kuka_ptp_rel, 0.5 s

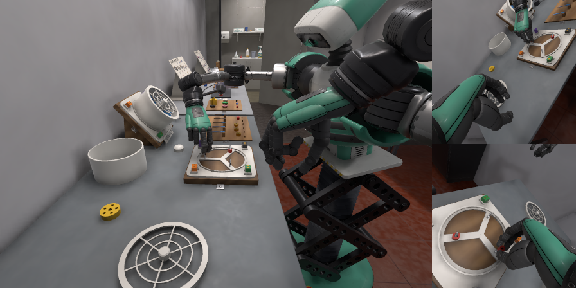R joints 101 31 -86 90 115 -67 -46, 496 16 915, 0 0 -100, -18 98 0, 4, tips 15 37 124, 24 56 125, 6 57 124, -10 43 56, -22 42 51. L joints 109 108 -67 125 116 -80 -13, 365 357 1048, 0 -1 -100, -82 58 0, 24, tips 15 -27 124, 24 -67 125, 6 -66 125, -10 -41 66, -21 -39 60. Torso joints 180. Camera 523 656 1237, -9 -90 -43, -99 11 -1

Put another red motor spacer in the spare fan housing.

R: PTP_REL {A1 -0.34, A2 -0.18, A3 -0.08, A4 -0.32, A5 -0.19, A6 0.15, A7 -0.28}
R: GRIP(0.0)
L: GRIP(24.3)
